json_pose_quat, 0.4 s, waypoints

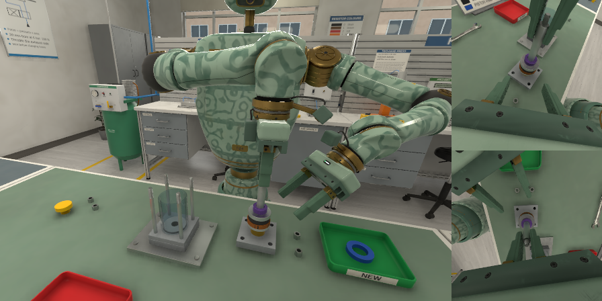R 491 103 155, 1 -1 -100, 99 17 1, 15. L 462 168 90, 30 -68 -66, -91 -41 1, 66. Base. Camera 858 111 351, -91 -21 -37, -24 97 2
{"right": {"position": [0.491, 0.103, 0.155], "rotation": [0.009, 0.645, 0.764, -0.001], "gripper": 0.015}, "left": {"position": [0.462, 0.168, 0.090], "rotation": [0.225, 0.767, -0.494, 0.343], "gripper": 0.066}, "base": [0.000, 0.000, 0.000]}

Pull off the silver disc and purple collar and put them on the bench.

{"right": {"position": [0.491, 0.104, 0.149], "rotation": [0.004, 0.649, 0.761, -0.001], "gripper": 0.000}, "left": {"position": [0.462, 0.167, 0.090], "rotation": [0.224, 0.768, -0.492, 0.343]}}
